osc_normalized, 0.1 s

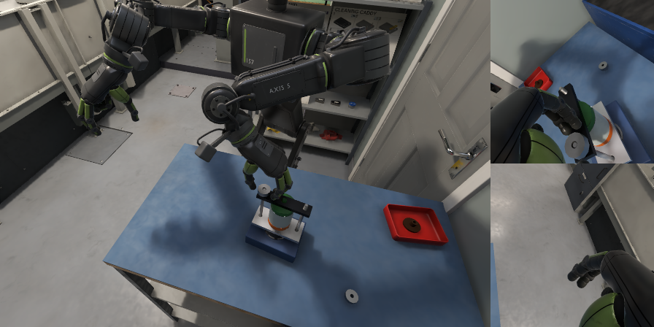R 618 -104 270, -1 0 -100, 92 -40 -1, 75, tips 15 2 125, 24 92 126, 6 91 126, -10 40 66, -22 39 59. L 532 280 201, -1 1 -100, 23 -97 -1, 38, tips 15 -20 124, 24 -73 125, 7 -73 125, -10 -40 66, -21 -39 59. Base. Camera 828 417 639, -57 -37 -74, -56 83 2

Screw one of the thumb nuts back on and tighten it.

[0.000, 0.000, 0.000, 0.000, 0.000, 0.000, -0.56, 0.000, 0.000, 0.000, 0.000, 0.000, 0.000, 0.000, 0.000, 0.000, 0.000, 0.000, 0.000, 0.000, 0.000, 0.000, 0.000, 0.000, 0.000, 0.000, 0.000, 0.000, 0.37, 0.000, -0.006, 0.000, 0.000, 0.013, 0.000, 0.000, 0.006, 0.000, 0.000, 0.000, 0.000, 0.000, 0.000, 0.000, 0.000, 0.000, 0.000]
